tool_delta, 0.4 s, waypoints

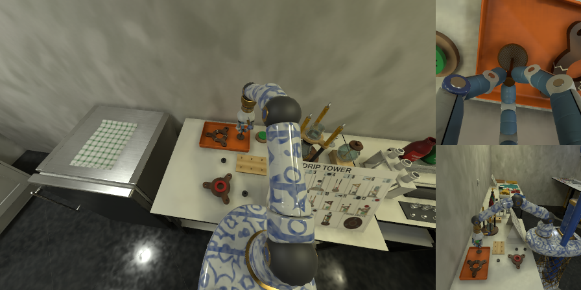R 143 683 620, -1 100 1, -90 -1 43, 7, tips 0 -11 146, 11 6 146, -10 6 146. Base. Head 8 53. Camera 775, 0 80 60, 100 0 0

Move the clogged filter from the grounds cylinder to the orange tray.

R499500511501500500493t501513493i481488487m516491490 B500500500
